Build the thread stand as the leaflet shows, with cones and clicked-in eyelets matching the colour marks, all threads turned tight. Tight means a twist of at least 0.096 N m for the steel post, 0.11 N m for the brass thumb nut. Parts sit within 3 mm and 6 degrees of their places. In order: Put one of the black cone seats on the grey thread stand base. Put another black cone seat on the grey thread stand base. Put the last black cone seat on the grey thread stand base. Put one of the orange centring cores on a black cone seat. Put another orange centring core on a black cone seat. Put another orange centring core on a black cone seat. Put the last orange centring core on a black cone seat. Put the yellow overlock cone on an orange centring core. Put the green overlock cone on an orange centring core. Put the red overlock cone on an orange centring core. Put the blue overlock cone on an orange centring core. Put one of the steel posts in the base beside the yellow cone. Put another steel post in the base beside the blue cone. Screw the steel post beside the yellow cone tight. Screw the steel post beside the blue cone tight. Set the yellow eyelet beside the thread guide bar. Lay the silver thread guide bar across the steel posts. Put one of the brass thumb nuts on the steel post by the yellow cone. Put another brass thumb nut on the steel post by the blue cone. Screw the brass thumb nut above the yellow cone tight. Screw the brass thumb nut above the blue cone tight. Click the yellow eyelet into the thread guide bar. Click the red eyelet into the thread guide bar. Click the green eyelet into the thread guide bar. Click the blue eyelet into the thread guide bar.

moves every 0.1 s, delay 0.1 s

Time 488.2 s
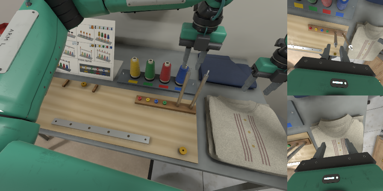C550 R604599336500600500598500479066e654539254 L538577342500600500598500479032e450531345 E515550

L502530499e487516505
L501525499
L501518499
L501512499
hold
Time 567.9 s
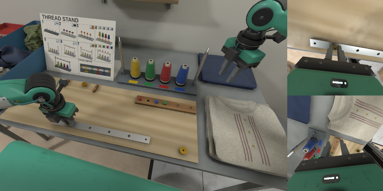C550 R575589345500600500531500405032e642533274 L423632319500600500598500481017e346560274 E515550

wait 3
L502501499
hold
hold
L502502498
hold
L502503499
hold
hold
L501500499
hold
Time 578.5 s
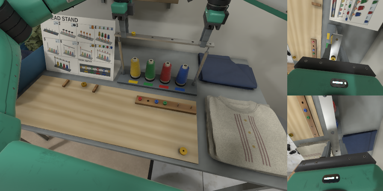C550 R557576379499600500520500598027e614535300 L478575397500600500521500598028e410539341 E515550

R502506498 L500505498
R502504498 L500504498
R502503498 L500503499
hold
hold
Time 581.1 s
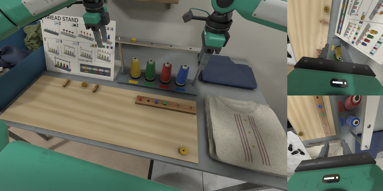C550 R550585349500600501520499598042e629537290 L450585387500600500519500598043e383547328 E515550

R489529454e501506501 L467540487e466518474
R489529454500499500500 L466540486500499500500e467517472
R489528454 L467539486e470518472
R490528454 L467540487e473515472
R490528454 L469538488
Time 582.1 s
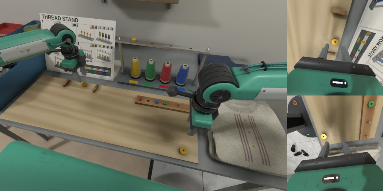C550 R538615300500600500518500598042e634548288 L421623376500600500518500598043e362559307 E515550

R494523471 L500506498
R496521479 L501503499
R498517488
R500512494
R501507497
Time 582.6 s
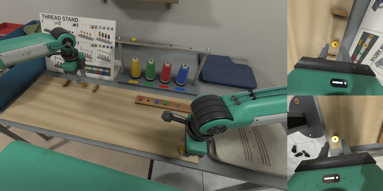C550 R536624291500600500518500598042e631554291 L420624377500600500518500598043e362560307 E515550

hold
hold
R501501500
hold
hold
hold
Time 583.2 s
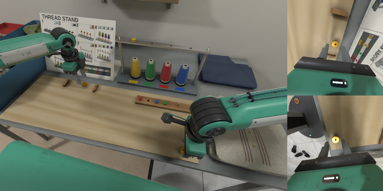C550 R536625290500600500518500598042e631554291 L420624377500600500518500598043e362560307 E515550

R501506500 L501505499
R502512500 L501511499
R502517500 L502517499
R501519500 L502519499
R501516500 L501515499
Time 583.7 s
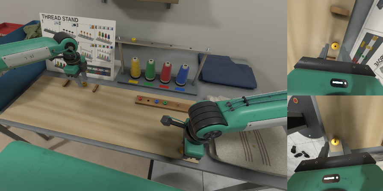C550 R536631291500600500518500598042e631558292 L421631377500600500518500598043e362561307 E515550

R502511500 L500510499
R502506499 L501505499
hold
R501501499
R501501499500500500479 L501500498500500500479
hold
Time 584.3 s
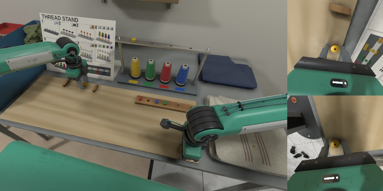C550 R536634291500600500518500598042e631560292 L421634377500600500518500598043e362562308 E515550

hold
L501500499500500500494
hold
R501501499500500500491
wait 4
R501501500
hold
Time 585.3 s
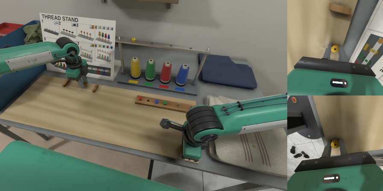C550 R536634291500600500518500598027e631560292 L421634377500600500518500598025e362562308 E515550

hold
hold
R502495500 L501492499500499500500
R503487503 L503484500500498500500
R506477511501499500500 L510474503500493500500
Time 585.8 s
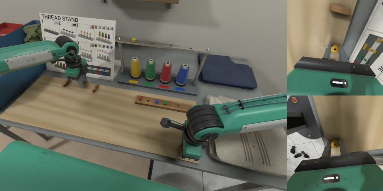C550 R536632291500600500518500598027e631560292 L421631377500600500517500599025e362562307 E515550

R509470521501498500500e497474502 L517465506500486501500
R512468532500498500500e497474501 L524460509500479501500
R514469539500497500500e496478501 L530457512500474500500
R515470542500497500500e496483502 L532458513500472500500e517487520
R516470542500497500500e493483504 L533457512500471500500
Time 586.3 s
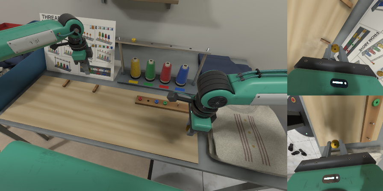C550 R542614310500600500513500599027e636547286 L434609383500600500476500597025e371555317 E515550

R516470542500497500500e492484506 L533457512501471500500
R516470541501497500500e487484509 L532457513501471500500
R516469542501497500500 L532457513500471500500
R515469542501497500500 L533458513500471500500
R516470541500497500500 L533459513500471500500
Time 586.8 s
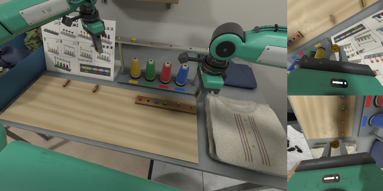C550 R550597334500600500508500600027e635541285 L451585390500600500428500569025e386545329 E515550

R516470541500497500500 L533462512500471500500
R516470542501497500500e478487517 L531472511501472501500
R515470542501497500500e475484518 L529482511501475501500
R515470542501497500500e472485520 L524493509501479500500
R515471541501497500500e470488521 L519502507500483500500
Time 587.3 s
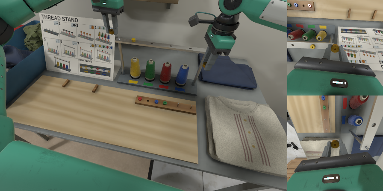C550 R558580358500600499502501600027e628535290 L467572397500600500404500526025e402537337 E515550

R515475539501497500500e469491521 L513507504500489500500
R514482535e468492521 L508508501501494500500
R511494529501498499500 L504505499
R509504521 L501502499500499500500
R506510512
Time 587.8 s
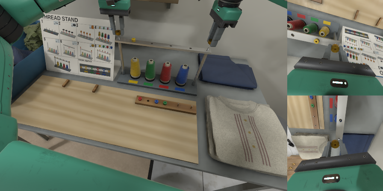C550 R564573376500600500497500600027e619533296 L471574399500600500401500515025e405538338 E515550

R504511505
R502507500
R501503499
hold
hold
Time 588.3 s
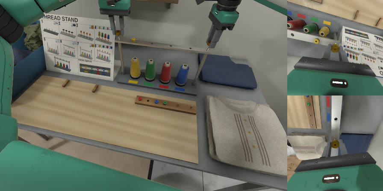C550 R565576378500600500497500600027e618534297 L471574399500600500401500515025e405538339 E515550

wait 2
L501501498
L500503498
L500505498
L501506499
L502506499
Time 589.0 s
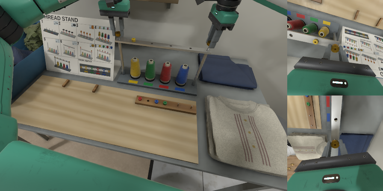C550 R565576378500600500497500600027e618534297 L470576399500600500401500515025e405539339 E515550

L502505498
L501506498
L500505499
L500505499
L501500498
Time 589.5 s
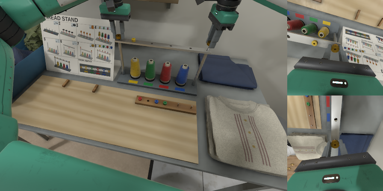C550 R565576378500600500497500600027e618534297 L470579399500600500401500515025e404540339 E515550

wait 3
L500500499
R501500498
hold
R500501498
R500503499
R501505499
R501506499
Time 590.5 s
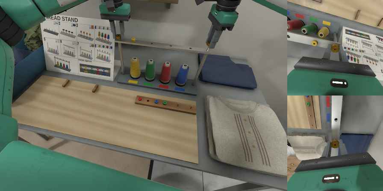C550 R565576378500600500497500600027e618535297 L470579399500600500401500515025e404540339 E515550

R501506498
R501506498
R501506498
R501506498
R501506499
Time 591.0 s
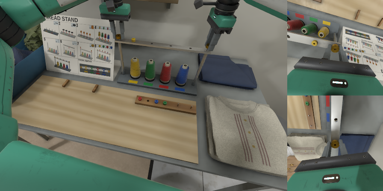C550 R565579378500600500497500600027e619536297 L470579399500600500401500515025e404540339 E515550

R501505499
R501500498
hold
hold
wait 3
R501500499500524500500 L501500498500523500490
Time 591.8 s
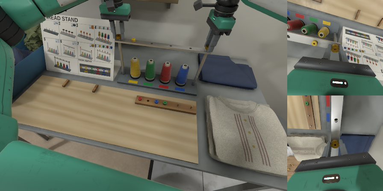C550 R565580378500600500497500600027e619537297 L470579399500600500401500515025e404540339 E515550

R501500499500548500500e486495508 L501500498500546500500
R501500498500556500500 L501500498500554500500
R501500498500557500500e486493507 L501500498500554500500
R501500498500557500500 L501500498499554500500
R501500498500557500500e485493508 L501500498499554500500
